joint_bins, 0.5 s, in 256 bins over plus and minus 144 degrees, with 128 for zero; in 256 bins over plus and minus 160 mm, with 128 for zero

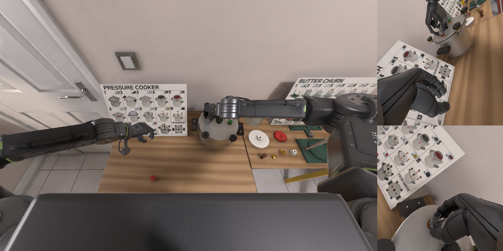R joints 79 45 -104 118 37 -59 70, 479 -98 165, -1 -1 -100, 94 35 -2, 17, tips 14 25 104, 21 56 105, 6 54 105, -9 36 47, -18 35 43. L joints 67 74 -99 133 44 -38 30, 376 187 153, 0 -1 -100, -71 71 0, 16, tips 13 -25 105, 20 -54 106, 6 -54 106, -8 -33 56, -18 -33 50. Torso joints 871. Base. Head 0 58. Camera 122 0 677, 53 0 -85, 0 -100 0

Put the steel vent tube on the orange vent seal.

129 124 127 127 128 120 139 7 128 128 128 128 128 128 128 128 128 128 128 128 128 128 128 128 128 128 128 128 128 128 51 128 128 128 128 128 128 128 128 128 128 128 128 128 128 128 129 128 128 128 128 128
